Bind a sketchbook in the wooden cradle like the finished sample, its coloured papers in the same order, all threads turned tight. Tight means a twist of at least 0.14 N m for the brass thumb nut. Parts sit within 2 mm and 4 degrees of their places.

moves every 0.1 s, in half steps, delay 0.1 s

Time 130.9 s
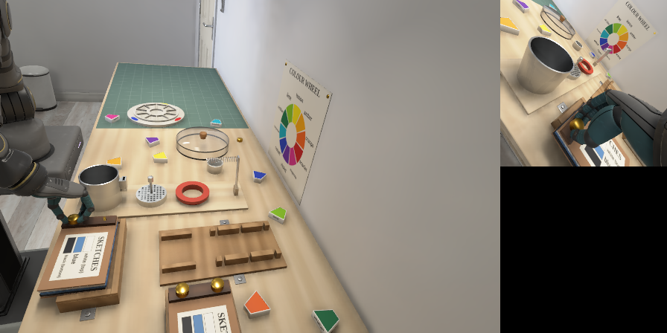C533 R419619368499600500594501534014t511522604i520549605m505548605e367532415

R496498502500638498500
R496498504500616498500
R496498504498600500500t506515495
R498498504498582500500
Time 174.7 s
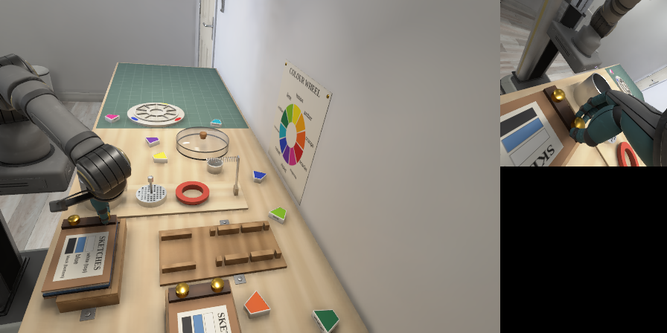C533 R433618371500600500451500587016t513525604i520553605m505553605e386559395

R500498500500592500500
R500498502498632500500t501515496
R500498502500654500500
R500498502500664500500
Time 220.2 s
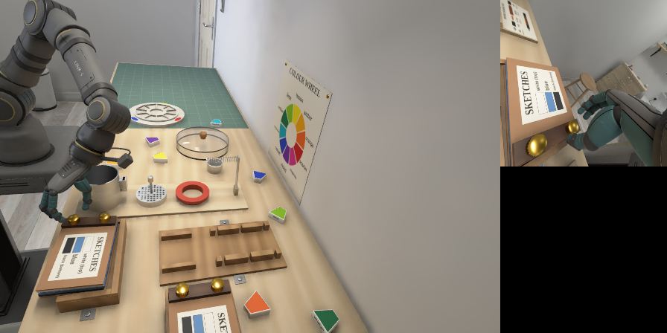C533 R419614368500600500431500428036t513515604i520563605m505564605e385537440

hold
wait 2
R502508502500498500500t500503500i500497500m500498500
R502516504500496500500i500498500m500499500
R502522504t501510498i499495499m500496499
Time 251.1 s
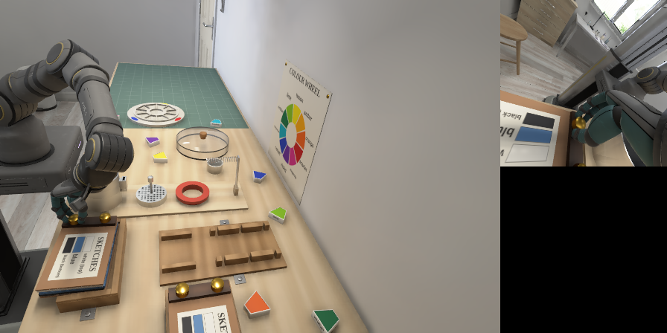C533 R419619367500600500405500530018t510525604i521554605m504557606e402556425

Ri499507500m501504500
Ri499503500m501500500
R500500500500492500500
R498498502500458500500
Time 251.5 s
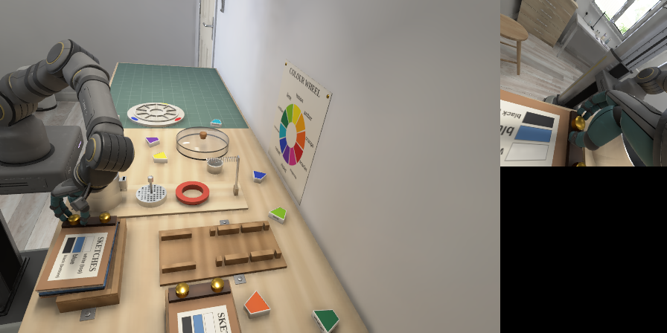C533 R419619367500600500404500529031t512518604i520562605m505562605e402556425

R498498504500418500500t501500501
R496496504500386500500
R498496504500368500500e446426577
R498498502500362502500
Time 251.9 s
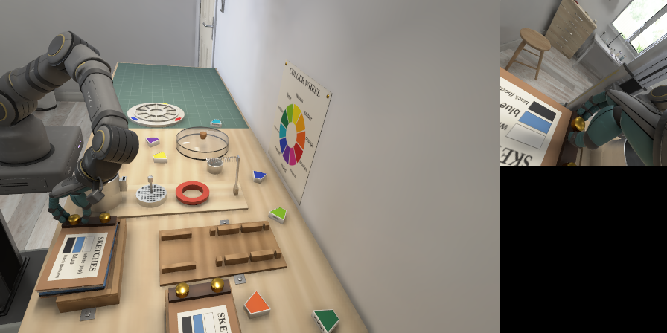C533 R419619368500600500400500497030t512518605i520561605m505561605e400551432

R500500504500366502500t500504500i500498500m500497500
R500500504500400502500t500506500i500496501m500495500
Rt500506500m500495500
R502500502500474500500t500505500i500495500m500495500
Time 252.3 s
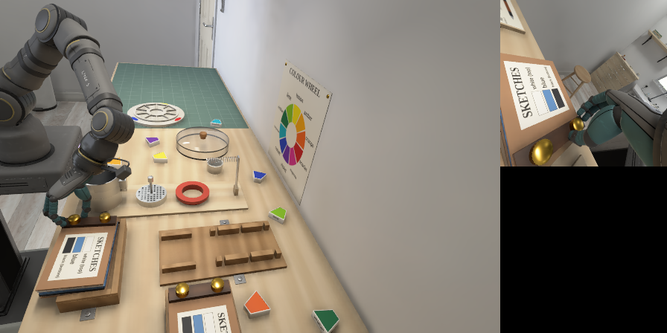C533 R418618368500600500425500434025t513521605i520559605m505558605e389540441

R502500500500488500500t500503500i500493500m500495500
R500500500500496500500t500499500i500493500m500495500
R500500500500502500500t500502499i500498499m500499499
R502500500500502500500t501513496i499495498m500496498
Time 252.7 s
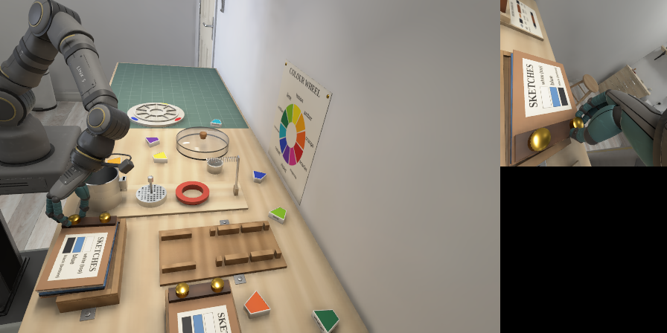C533 R418618368500600500433500425017t513523605i520554606m505553606e387538442

R502500500500500500500t502524491i498491496m500491495
Rt503529488i498486495m500487494
R500500500500508500500
R502498498500544500500m499487494
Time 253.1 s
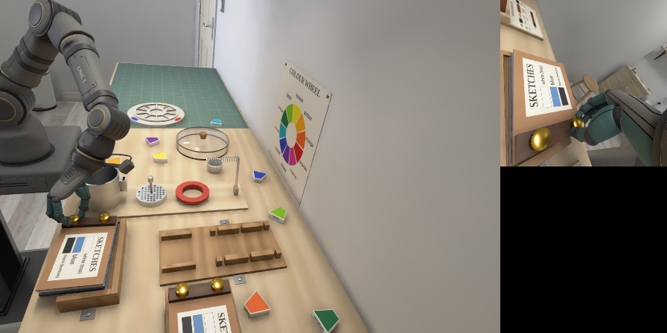C533 R419619368500600500433500426014t513526604i520553605m505553605e387538442

R504500498498584500500i497487495
R504500496498616500500
R504502498500634500500
R502502498500640498500t509526489
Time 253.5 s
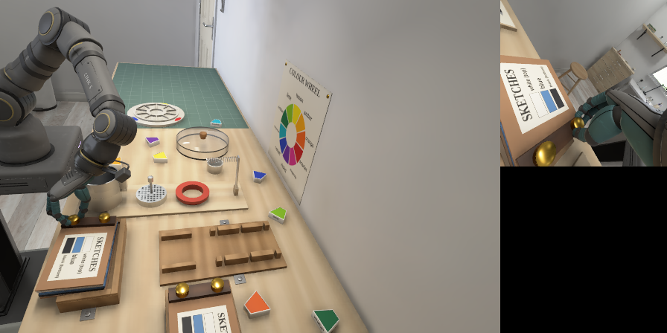C533 R419618368500600499412500452013t508527604i521552605m505553605e394544439

R502502498502636500500t512526488i497489496m500486493
R500500498502602500500
R502500498502562500500t512519493i498492497m500489495
R502498498500528500500t505505500i499497499m499496499
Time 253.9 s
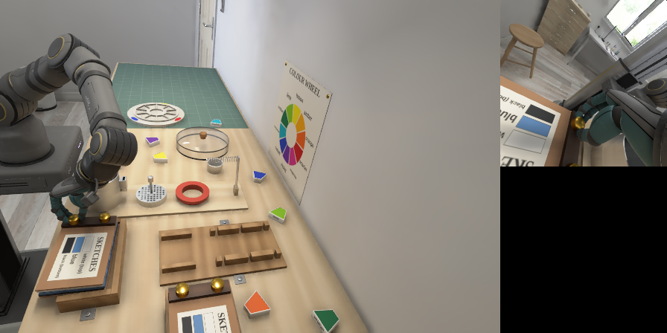C533 R419619368500600500402500520010t503530602i521551605m506554605e401554428

R500498498500510500500t502497501i499500500m499500500
Rt502496501i499501500m499501500
Rt503496501i500502500m500502500
Rt502497500i500502499m500502499
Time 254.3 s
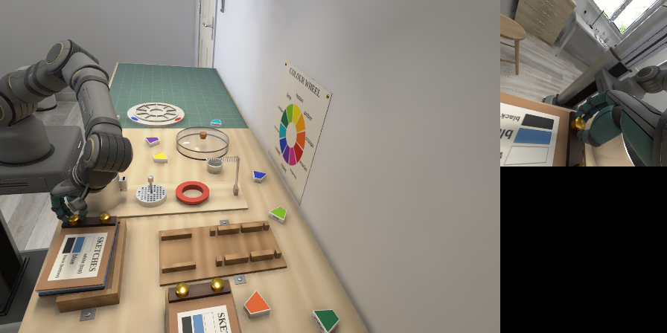C533 R419619367500600500405500531014t502527603i521552605m505556606e402556425

Rt502493501i500506500m500505500
Rt505492501i500509500m500506500
Rt507494501i499507501m500504500
Rt506497501i499503501m500501500
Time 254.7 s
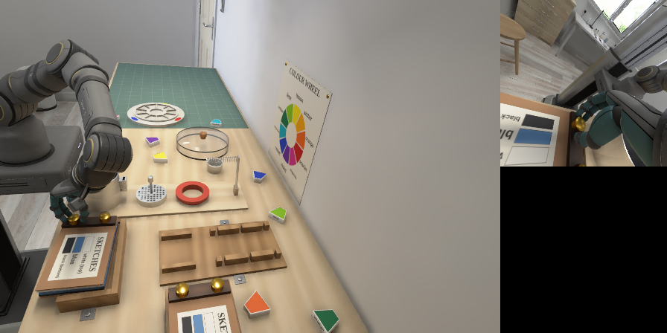C533 R419619367500600500405500531025t505521604i521558605m505560605e402556425

Rt504498501i499501501m501500500
R502492500t503496500i500502500m500502500
R502482502t502497500m500502500
R502460502498498498500
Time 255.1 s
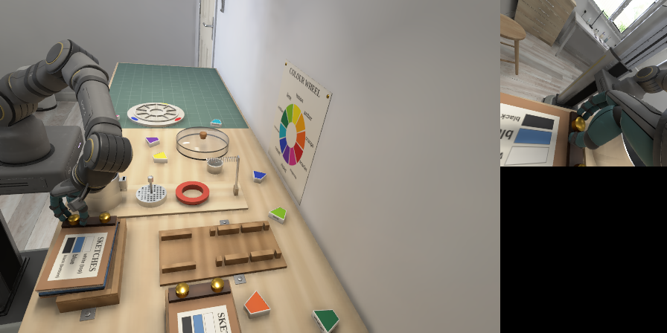C533 R419619367500600500405500531032t512517605i520562606m505562605e402556425

R506438505496492494500t500498500i500502500m500502500
R521424512483476485500t500493500i500507500m500507500
R536420521470458474500t500493500
R542430527463450469500
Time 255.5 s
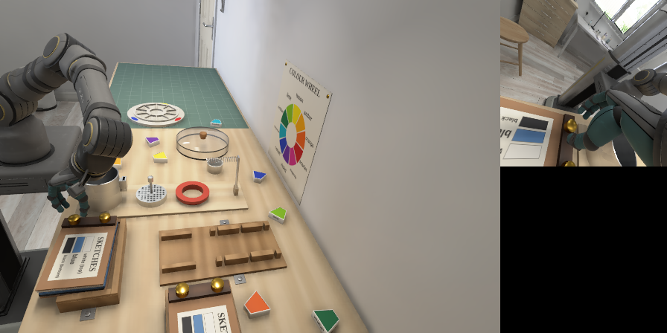C533 R420611368503600497404503527039t512514604i520565605m505565605e399552427

R540446525465452471500
R528466518476464478500
R517482509485478487500
hold
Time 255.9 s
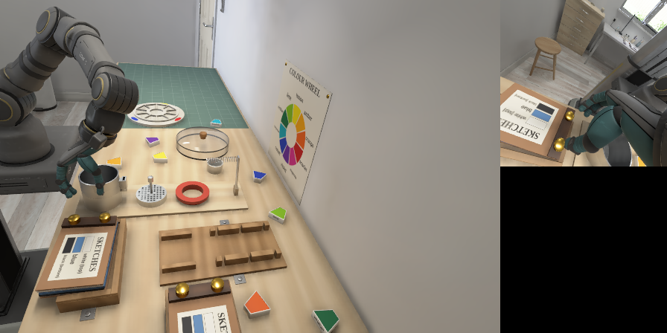C533 R426601371521596482402521501049t512508604i520570605m505570605e391541439

hold
hold
hold
R494508478500494496500
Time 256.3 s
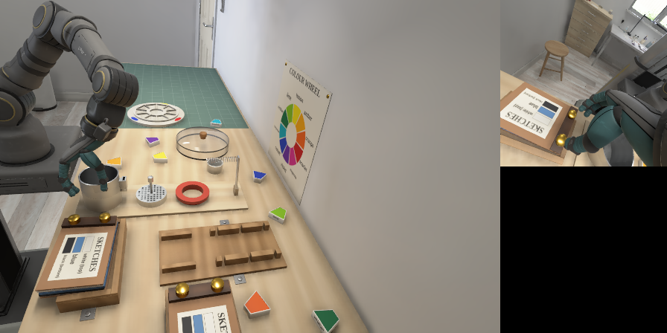C533 R427601371524595480403524496049t512508604i520570605m505570605e389540441

R488516453499488492500
R480528423499480486500
R476534402499474482500
R471540388498470478500
